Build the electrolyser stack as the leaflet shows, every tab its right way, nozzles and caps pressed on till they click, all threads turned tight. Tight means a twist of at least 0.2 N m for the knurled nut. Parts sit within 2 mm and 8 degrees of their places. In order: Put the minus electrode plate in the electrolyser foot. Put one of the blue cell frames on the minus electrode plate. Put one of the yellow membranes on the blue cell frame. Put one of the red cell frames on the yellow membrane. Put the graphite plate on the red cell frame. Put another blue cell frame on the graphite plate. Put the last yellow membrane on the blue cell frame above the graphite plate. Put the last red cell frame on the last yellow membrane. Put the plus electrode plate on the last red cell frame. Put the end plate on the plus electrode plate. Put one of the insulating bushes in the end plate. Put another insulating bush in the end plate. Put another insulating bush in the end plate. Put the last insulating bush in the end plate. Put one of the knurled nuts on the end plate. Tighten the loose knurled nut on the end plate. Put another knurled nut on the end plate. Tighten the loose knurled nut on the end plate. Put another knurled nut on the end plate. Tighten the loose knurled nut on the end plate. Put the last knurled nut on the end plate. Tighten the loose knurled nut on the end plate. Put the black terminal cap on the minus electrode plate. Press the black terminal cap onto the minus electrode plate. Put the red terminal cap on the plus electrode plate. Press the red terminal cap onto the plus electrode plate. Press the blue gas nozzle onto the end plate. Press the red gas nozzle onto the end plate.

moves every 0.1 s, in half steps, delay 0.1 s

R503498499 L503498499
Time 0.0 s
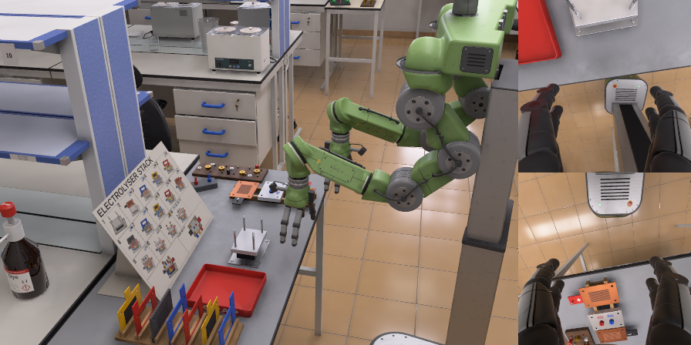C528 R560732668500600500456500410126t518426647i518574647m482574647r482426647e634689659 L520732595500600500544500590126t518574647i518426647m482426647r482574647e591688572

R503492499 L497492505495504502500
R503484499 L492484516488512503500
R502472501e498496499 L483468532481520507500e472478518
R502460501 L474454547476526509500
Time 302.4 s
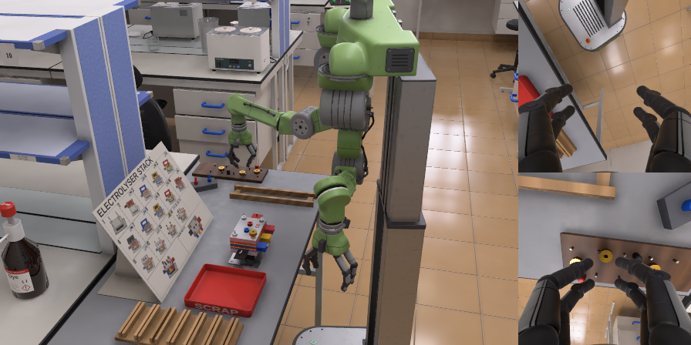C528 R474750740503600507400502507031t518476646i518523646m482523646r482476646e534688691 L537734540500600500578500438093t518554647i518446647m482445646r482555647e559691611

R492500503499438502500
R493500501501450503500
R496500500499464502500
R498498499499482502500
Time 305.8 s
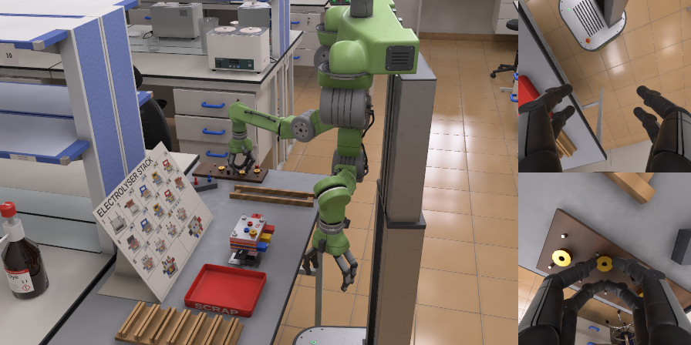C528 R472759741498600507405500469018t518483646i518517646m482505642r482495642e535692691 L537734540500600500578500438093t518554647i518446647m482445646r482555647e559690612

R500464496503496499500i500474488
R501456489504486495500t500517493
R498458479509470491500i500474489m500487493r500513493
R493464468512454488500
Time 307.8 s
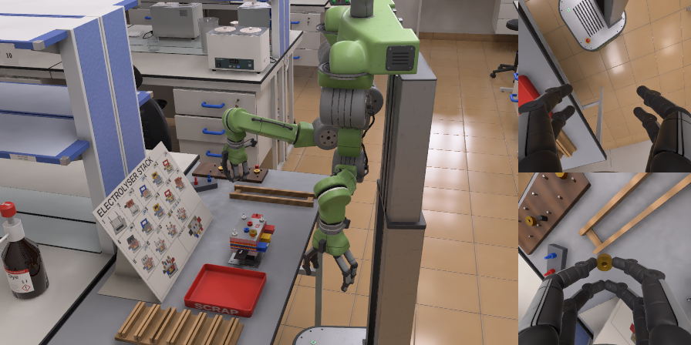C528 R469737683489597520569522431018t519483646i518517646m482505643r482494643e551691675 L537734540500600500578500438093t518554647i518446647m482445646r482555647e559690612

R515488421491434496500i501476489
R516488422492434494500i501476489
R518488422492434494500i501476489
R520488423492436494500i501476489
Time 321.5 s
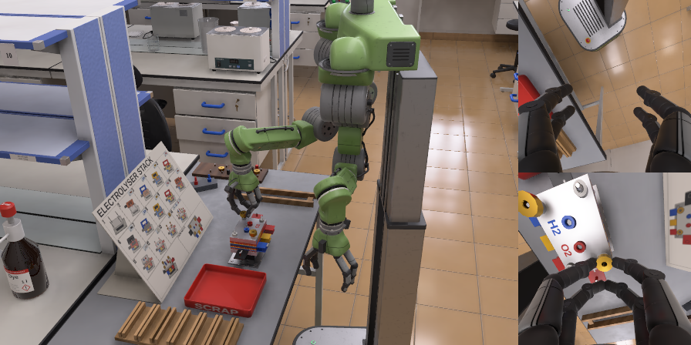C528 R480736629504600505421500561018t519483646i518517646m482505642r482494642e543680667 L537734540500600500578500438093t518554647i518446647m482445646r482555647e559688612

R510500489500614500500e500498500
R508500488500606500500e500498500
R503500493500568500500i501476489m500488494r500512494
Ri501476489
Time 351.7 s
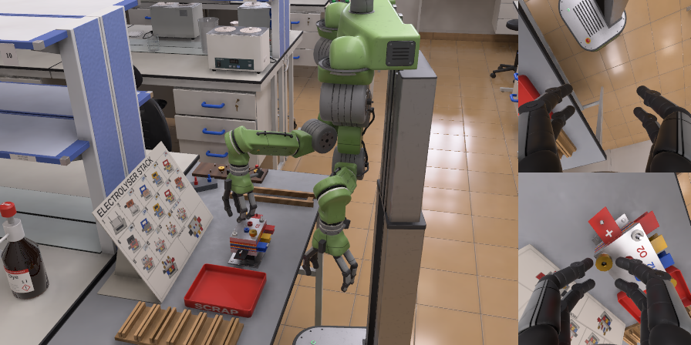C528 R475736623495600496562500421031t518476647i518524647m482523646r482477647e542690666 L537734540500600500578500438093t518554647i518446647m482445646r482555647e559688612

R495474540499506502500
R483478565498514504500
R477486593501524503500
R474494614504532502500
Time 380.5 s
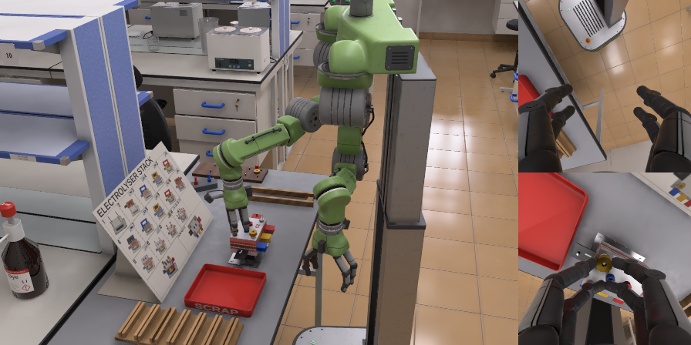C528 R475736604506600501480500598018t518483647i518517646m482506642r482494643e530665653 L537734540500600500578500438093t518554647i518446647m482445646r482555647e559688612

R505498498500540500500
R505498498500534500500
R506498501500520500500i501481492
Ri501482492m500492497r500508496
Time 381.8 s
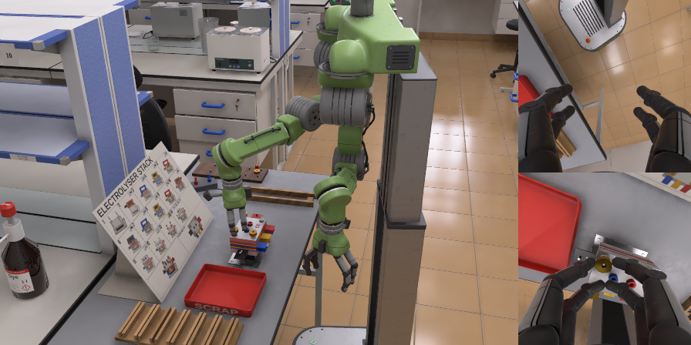C528 R474736604507600501486500599023t519480648i518519646m482508643r482493643e529664652 L538734540500600500578500438093t518554647i518446647m482445646r482555647e559688612

R494498508502382501500t500498500i500501500m500504501r500495501
R496498509502382501500t500499500m500507502r500492502
R495500506500382500500t500501500m500508503r500491503
R494500504500380500500m500507503r500492503
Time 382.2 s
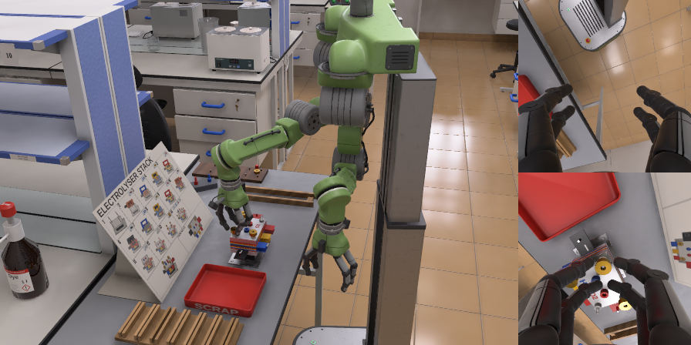C528 R472736605504600506418500557027t519478647i518521646m482512644r482488644e529667652 L537734540500600500578500438093t518554647i518446647m482445646r482555647e559688612

R493500501500380500500m500505502
R493498501500382500500r500497501
R492498498500382500500m500502500
R495500497500380500500
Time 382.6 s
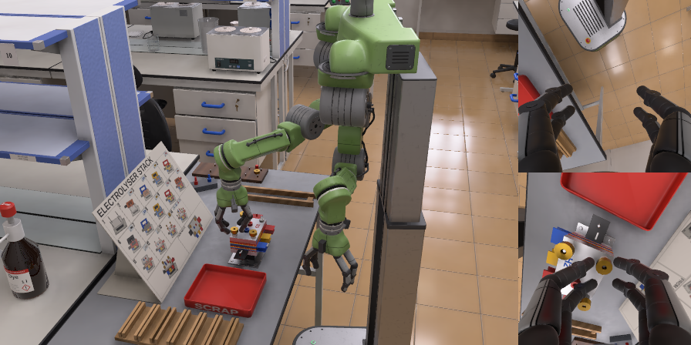C528 R470736606498600507404500473026t519479647i518521646m482520647r482480647e530672652 L537734540500600500578500438093t518554647i518446647m482445646r482555647e559688612

R495498496500380500500
R496498494500382500500
R497500492500382500500
R500500491500380500500
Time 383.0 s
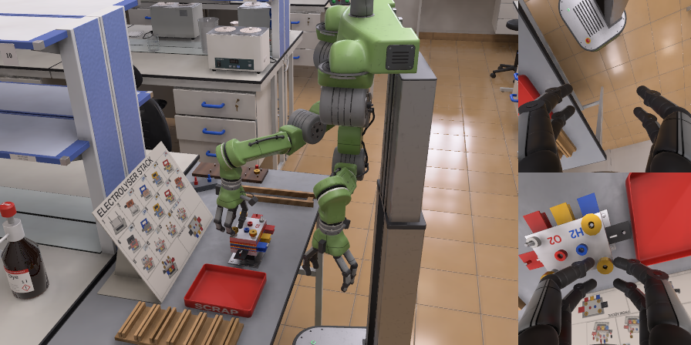C528 R469736604494600502469500405026t519479647i518521646m482521646r482480647e531677653 L537734540500600500578500438093t518554647i518446647m482445646r482555647e559688612

R502498492500380500500
R503498493500380500500
R505498494500382500500
R508498493499382502500
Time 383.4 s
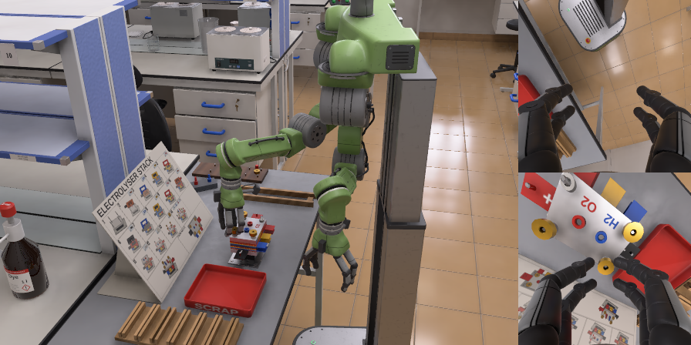C528 R469736602494600497544500410026t519479647i518521646m482521646r482480647e531680654 L537734540500600500578500438093t518554647i518446647m482445646r482555647e559688612

R510500493499380502500
R511500494500380500500
R513498491500382500500
R512498488500400500500
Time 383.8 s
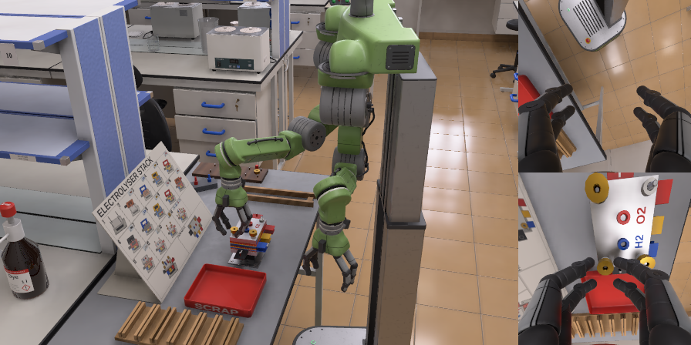C528 R471736601498600493597500476026t519479647i518521646m482521646r482480647e531682654 L537734540500600500578500438093t518554647i518446647m482445646r482555647e559688612

R508498493500444500500
R503498497500482500500
hold
hold
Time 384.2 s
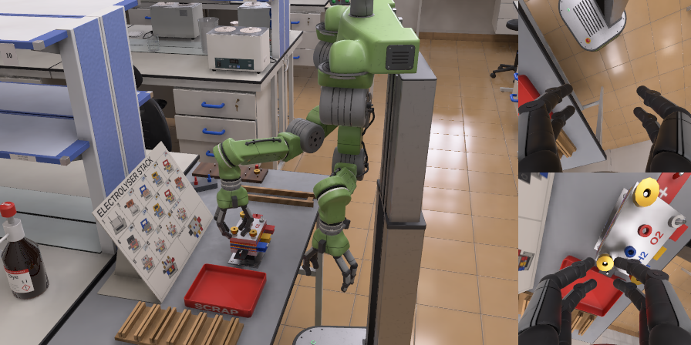C528 R472736599502600493597500523026t519479647i518521646m482521646r482480647e529683653 L537734540500600500578500438093t518554647i518446647m482445646r482555647e559688612

R504500502500504500500t500505500i500496500m500496500r500505500
R504502502500508500500
R502502501500516500500t500505500i500496500m500496500r500505500
R497500501500530500500t500500499i500501500m500495500r500504500
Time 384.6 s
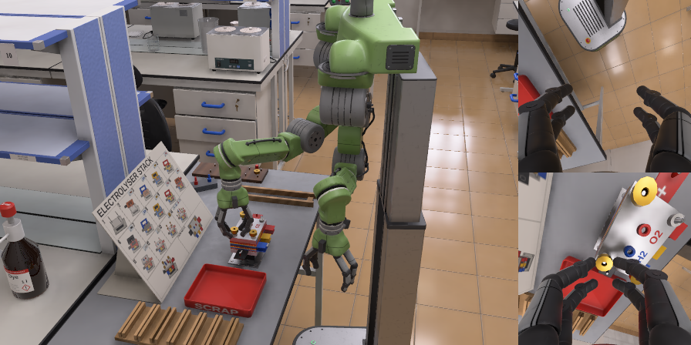C528 R472736599501600493598500520022t519481647i518519646m482518646r482482647e530683653 L537734540500600500578500438093t518554647i518446647m482445646r482555647e559688612

R493500501500564500500t500506498i500493498m500494498r500507498
R489500504500600500500t500515494i500480492m500482492r500518492
R486498507500616500500t500523489i500469485m500473485r500528484
R487498509499620502500t500523489
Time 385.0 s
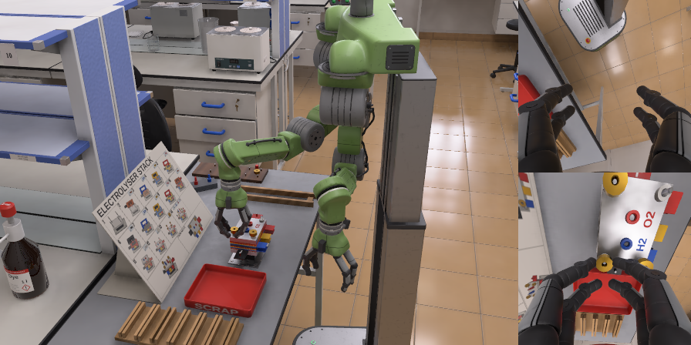C528 R470736599499600493597500475020t519482647i518518646m482510644r482491645e530682653 L537734540500600500578500438093t518554647i518446647m482445646r482555647e559688612

R488498512499620502500t500522490m500483491r500518490
R491498514500620500500t500520491i500471486m500484492r500517491
R494498517500620500500t500520492i500472487r500516492
R496498518500620500500t500519492m500485493
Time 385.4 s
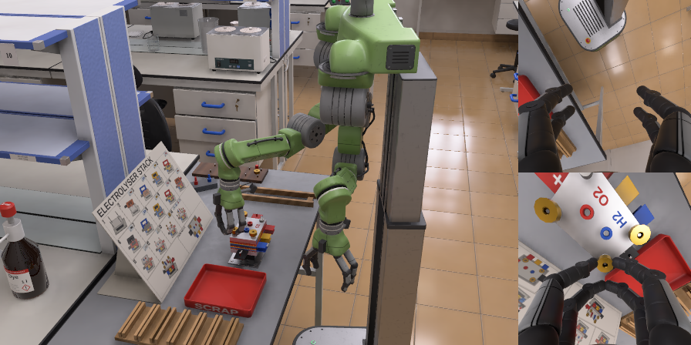C528 R468736602494600498532500405018t519484646i518518646m482506642r482495642e530678653 L538734540500600500578500438093t518554647i518446647m482445646r482555647e559688612

R501498518500620500500i500473487r500515492
R504498520500620500500t500518492i500474488m500486493r500514492
R508498517502620501500t500517493i500475489m500487494r500513493
R510498516500620500500t500516494i500476490m500488495r500512494
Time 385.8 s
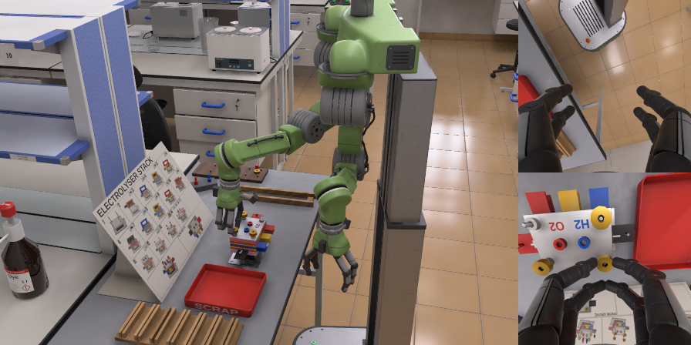C528 R468736605494600503457500410018t519484646i518518646m482506642r482495643e530674653 L538734540500600500578500438093t518554647i518446647m482445646r482555647e559688612

R513498515500622500500i500477490m500489495r500511494e500486500
R515498511500622500500t499516494r500511495e500498500
R516498508500620500500t499515494i500478491m500490495r500510495e498500499
R517498506500620500500i500479492m500491496r500509496e500500500
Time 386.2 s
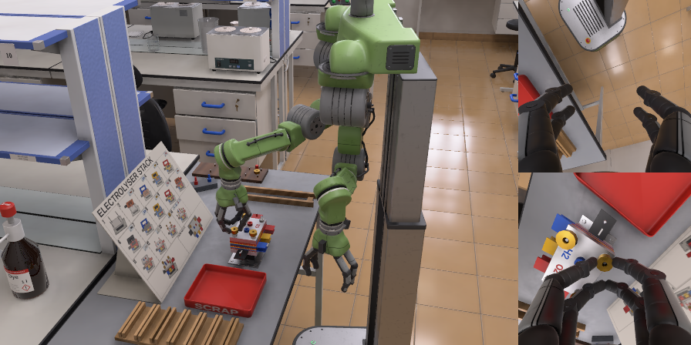C528 R471736607498600507403500476018t519483647i518518646m482506643r482495643e530672653 L537734540500600500578500438093t518554647i518446647m482445646r482555647e559688612

R517498501500620500500t500514494i500480492m500492496r500508496e500502500
R516498499500620500500i500481493m500493497e500500500
R515498496500620500500t500513495i500482493r500507497e500500500
R514498493500620500500m500494497e500496500
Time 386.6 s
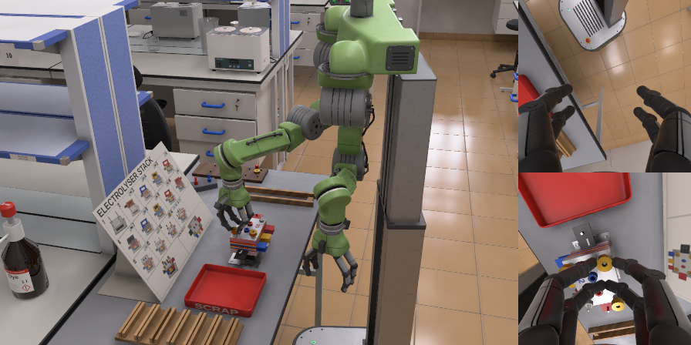C528 R474736606504600506420500560019t519483647i518518646m482506643r482495643e530672653 L537734540500600500578500438093t518554647i518446647m482445646r482555647e559688612

R511498490500620500500e500482500 Le500500500
R510498489500612500500
R507498494500572500500i500483493
Rr500506497
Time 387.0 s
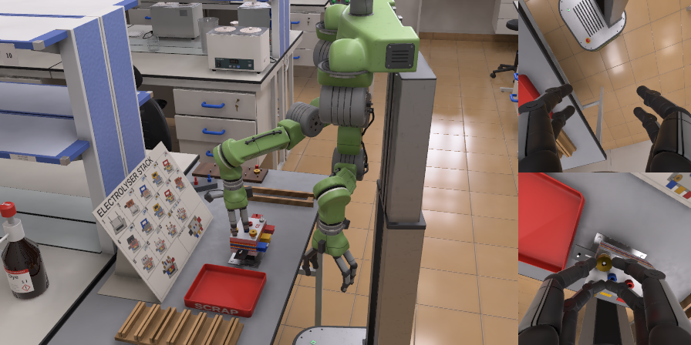C528 R475736603507600501493500600019t519482647i518517646m482507643r482495643e530669653 L537734540500600500578500438093t518554647i518446647m482445646r482555647e559688612

R505498503500504500500
hold
Rt500510496i500488495m500496498r500505497
R503498503500494500500t500503499i500496499m500499500r500502500
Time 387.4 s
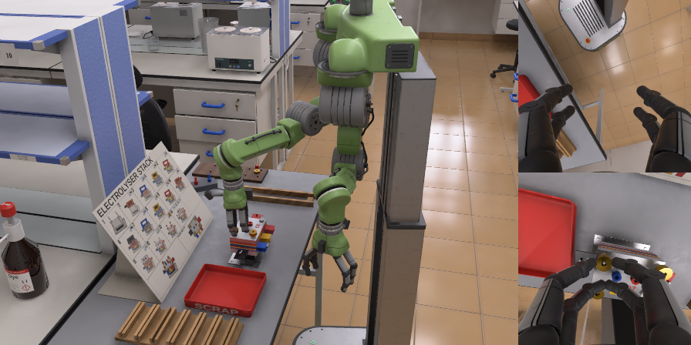C528 R475736603507600500506500600019t519482647i518517646m482507643r482495643e530668653 L537734540500600500578500438093t518554647i518446647m482445646r482555647e559688612

R500500504500486500500t500499500i500501500m500501500r500499500
R497500505500474500500t500499500m500501500
R495500506500458500500t500499500i500502500m500502500r500498500e495514497
R494500508500428500500t500498500i500502500m500502500r500497500
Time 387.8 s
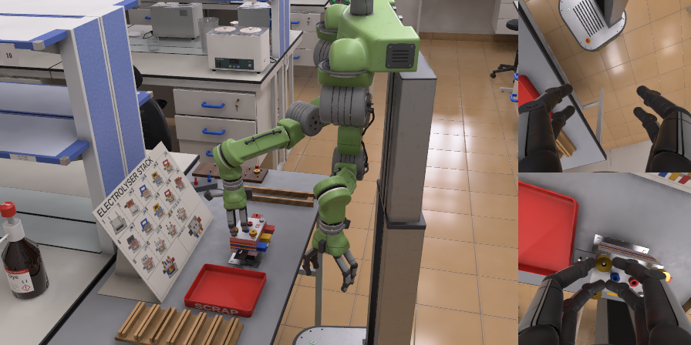C528 R475736603507600501496500600022t519480647i518519647m482508643r482493644e529668653 L537734540500600500578500438093t518554647i518446647m482445646r482555647e559688612

R493500510500398500500t500496500i500504500m500504500r500496500
R492498507500384500500i500502500m500503500
R495498506500382500500t500500499i500501500m500507502r500492502
R496498505500382500500i500499500m500507502r500491502
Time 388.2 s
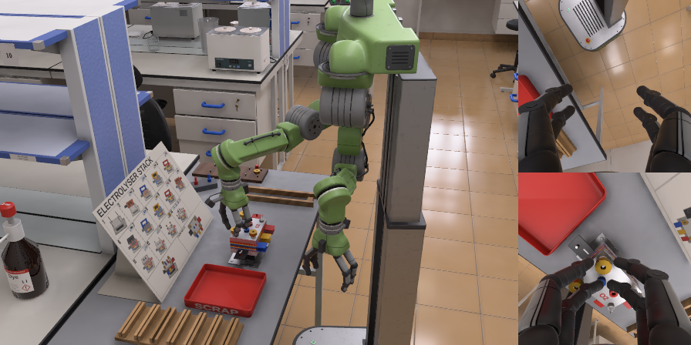C528 R473736605505600505427500568029t519476647i518522647m482512643r482490644e529673652 L537734540500600500578500438093t518554647i518446647m482445646r482555647e559689612

R493500506500382500500m500507502r500492502
R492500503500380500500t500501500m500505502r500494502
R493498501500380500500
R494498499500382500500m500502501
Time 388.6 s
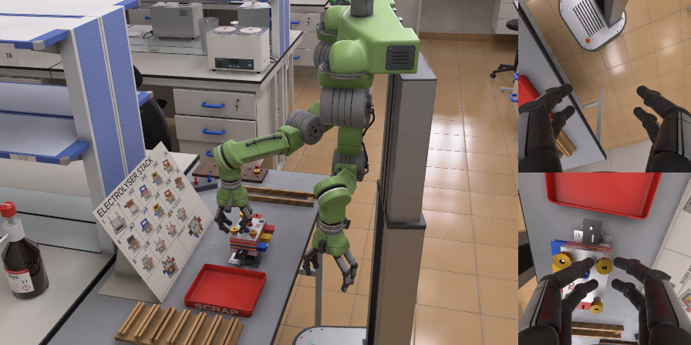C528 R471736606499600507401500487026t519478647i518521647m482519646r482481646e530677652 L537734540500600500578500438093t518554647i518446647m482445646r482555647e559689612

R493500497500382500500r500499500
R494500495500380500500m500501500
R496498494500380500500e503528503 Le500498500
R499498493500382500500
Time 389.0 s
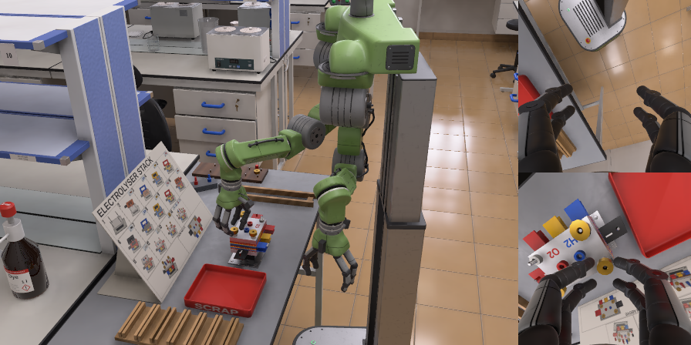C528 R469736605495600504437500422026t519479647i518521647m482520647r482479647e530680653 L537734540500600500578500438093t518554647i518446647m482445646r482555647e559689612

R500500491500382500500
R502498492500382500500
R503500493500380500500
R505498494499380502500
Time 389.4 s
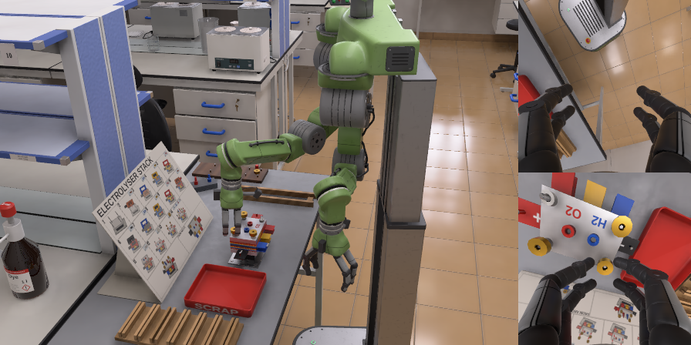C528 R469736603493600499519500402026t519479647i518521647m482521647r482479647e531685653 L537734540500600500578500438093t518554647i518446647m482445646r482555647e559689612

R507498494499380502500
R510500493500382500500
R510500493502382501500
R513498491500382500500
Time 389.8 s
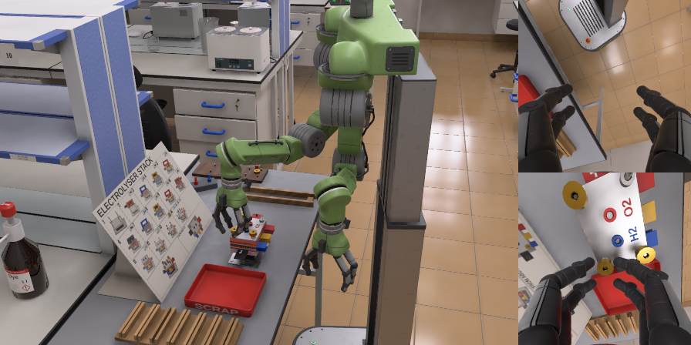C528 R470736601497600494588500452026t519479647i518521647m482521647r482479647e530688654 L537734540500600500578500438093t518554647i518446647m482445646r482555647e559689612

R514496489500388500500
R510498492500430500500
R505500498500474500500
hold
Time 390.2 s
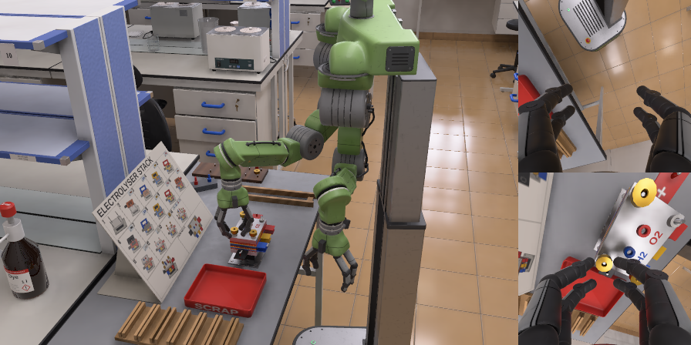C528 R472736599501600493597500523026t519479647i518521647m482521647r482479647e529689652 L537734540500600500578500438093t518554647i518446647m482445646r482555647e559689612

hold
R500498500500504500500t500503500i500497500m500497500r500503500
R500498500500508500500t500505500i500495500m500495500r500505500
R500498500500516500500t500505500i500495500
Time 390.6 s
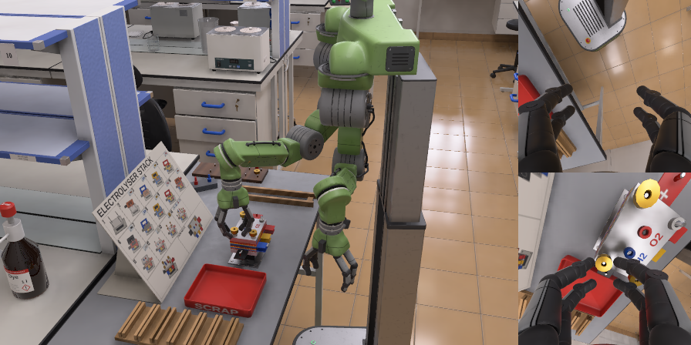C528 R472736599502600493597500524025t519479647i518520647m482520647r482479647e529689652 L537734540500600500578500438093t518554647i518446647m482445646r482555647e559689612

R497500501500528500500t500501500i500500499m500495500r500505500
R493500501500564500500t500506498i500492497m500494498r500506498
R488500503500598500500t500515494i500479491m500482492r500518492
R487498505499616502500t500522489i500469485m500473485r500527485
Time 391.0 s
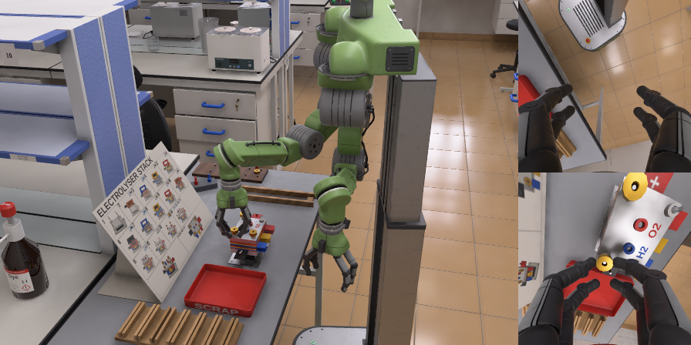C528 R471736599500600493599500489021t519482647i518518646m482513646r482487646e529687652 L537734540500600500578500438093t518554647i518446647m482445646r482555647e559689612

R488498508499618502500m500478488r500522488
R489498510500618500500t500521491i500470486m500484492r500516492
R490498513500620500500t500519492i500471487
R493498515500620500500m500485493r500515493
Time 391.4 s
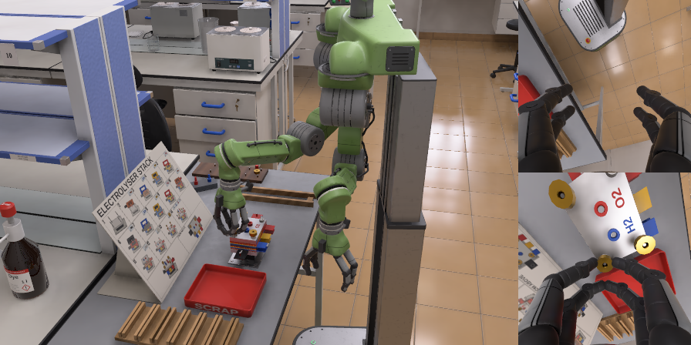C528 R468736601495600496556500417018t519484646i518518646m482505642r482495642e529684653 L537734540500600500578500438093t518554647i518446647m482445646r482555647e559689612

R495498515499618502500i500472488m500486493r500514493
R498498519499618502500t499518492i500473488m500487493r500513493
R502498519500620500500t499517493i500474489m500488494r500512494
R505498518500620500500i500475489m500489494
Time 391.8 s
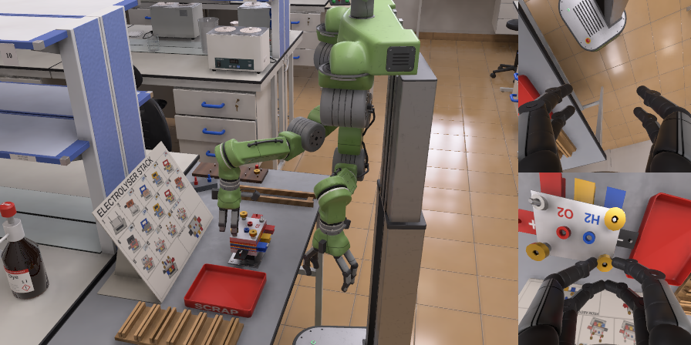C528 R468736604493600501472499404018t519484646i518518646m482505642r482495642e530680653 L538734540500600500578500438093t518554647i518446647m482445646r482555647e559689612

R508498517500618500500i500476490m500489495r500511495
R511498514500618500500t500516493m500490495r500510495
R514498513500620500500i500477490
R515498509500620500500t500516494i500478491
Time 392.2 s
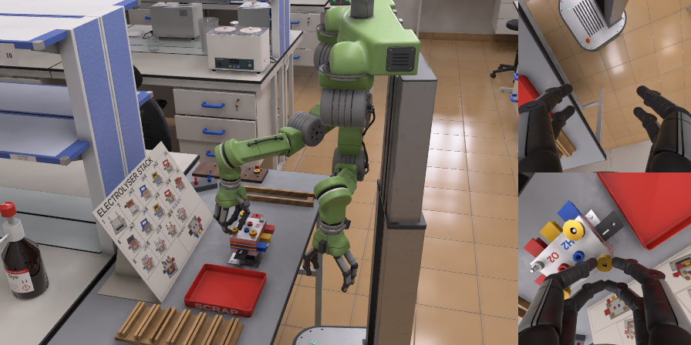C528 R469736606496600505414499450018t518483647i518517646m482506643r482494643e530677653 L538734540500600500578500438093t518554647i518446647m482445646r482555647e559689612

R516498508501620498500m500491496r500509496
R516498503501620498500
R518498499500618500500t500515494
R517498497500618500500i500480492m500492496r500508496
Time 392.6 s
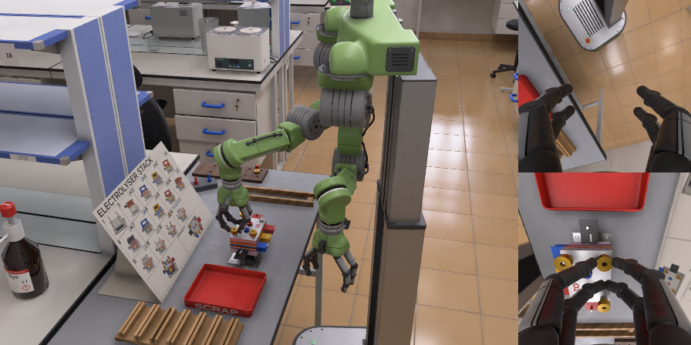C528 R473736607502600506406500535018t518483647i518517646m482506643r482494643e530671653 L537734540500600500578500438093t518554647i518446647m482445646r482555647e559689612

R514498493500620500500
R513498491500620500500t501514494i499481493m500493497r500507497
R508498488500612500500
R503498493500572500500i499482493
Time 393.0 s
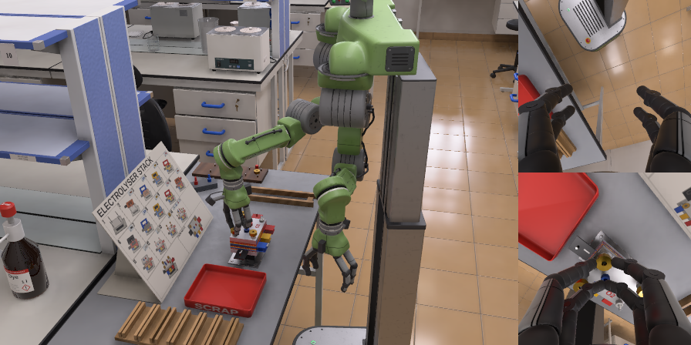C528 R476736604506600502476500597019t517482647i518517647m482506643r482494643e530665653 L537734540500600500578500438093t518554647i518446647m482445646r482555647e559689612

R501498498i499482493
hold
hold
Rt500507497i499491497m500497498r500503498
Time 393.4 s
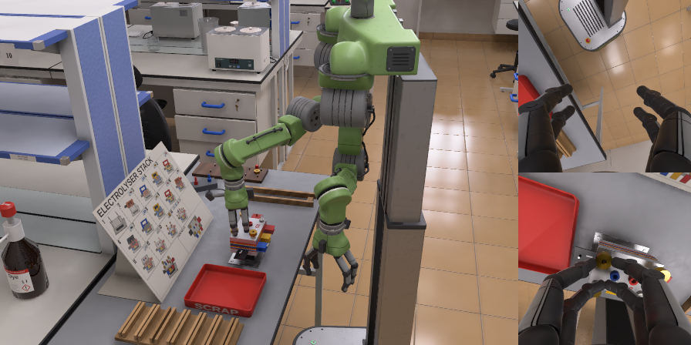C528 R476736603507600501497500600019t518482647i518517646m482506643r482494643e530665653 L538734540500600500578500438093t518554647i518446647m482445646r482555647e559689612

Rt500499500i500499500m500499500r500501500
Ri500501500m500501500r500499500
Rt500499500i500502500m500502500r500498500
Rt500499500i500502500m500502500r500498500
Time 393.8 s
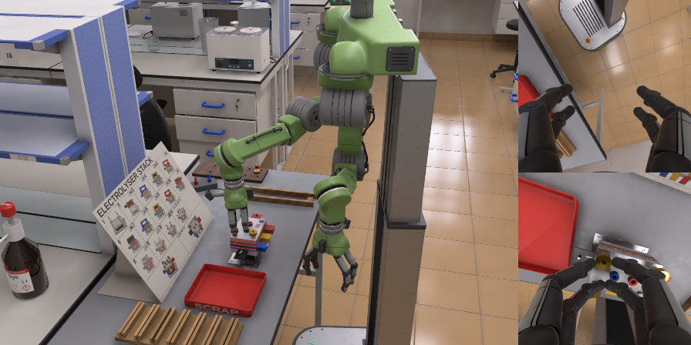C528 R476736603507600500497500600023t517480647i518519647m482508643r482492643e530665653 L537734540500600500578500438093t518554647i518446647m482445646r482555647e559689612

Rt500498500i500503500m500503500r500497500
Rt500497500m500503500r500497500
Rt500498500i500501500m500504501r500496501
Rt501501500m500508502r500492502
Rt501502499m500508502r500492502
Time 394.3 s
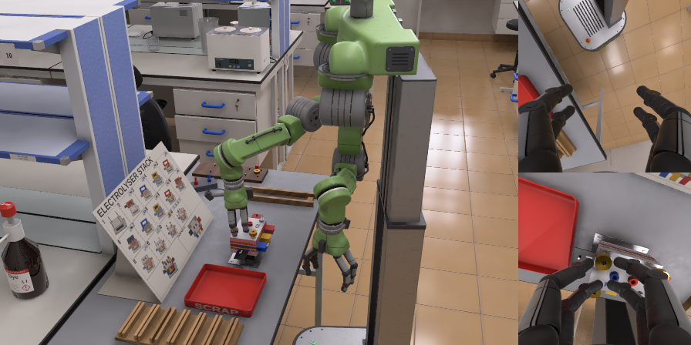C528 R476736603507600500497500600028t518477647i518521647m482513644r482487644e530665653 L537734540500600500578500438093t518554647i518446647m482445646r482555647e559689612

R497500501500490500500m500507502r500493502
R489502504498468499500m500505502r500495502e493522497 Le500498500
R486502507498438499500r500497501
R488500508500412500500
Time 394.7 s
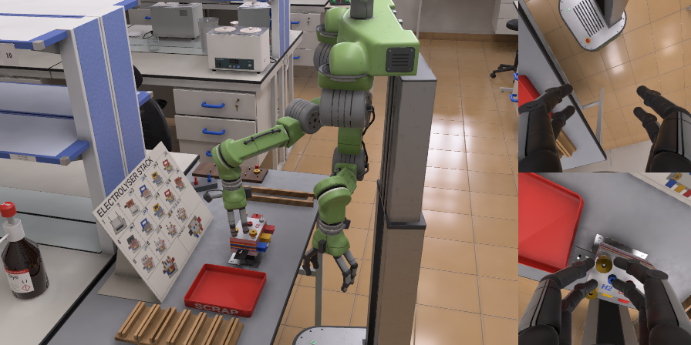C528 R474737604507600501481500598026t518479646i518521647m482519646r482481646e529666652 L537734540500600500578500438093t518554647i518446647m482445646r482555647e559688612

R490496507500396500500m500501500r500499500
R495500506500390500500
R495498506499388502500
R496498505499390502500
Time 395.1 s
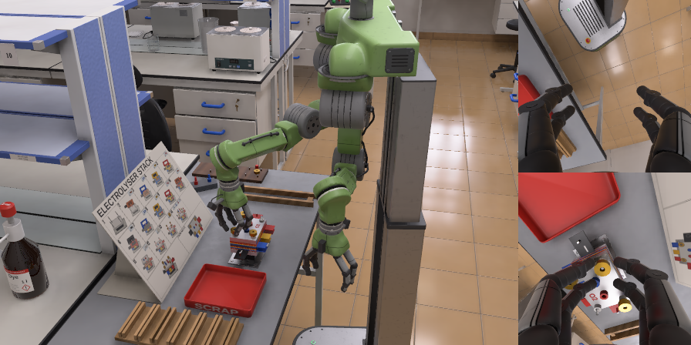C528 R472737605504600506413500549026t518479646i518521647m482521647r482479646e528671652 L537734540500600500578500438093t518554647i518446647m482445646r482555647e559688612

R496500505500390500500
R494500504500388500500
R493500501500388500500
R493500497499390502500
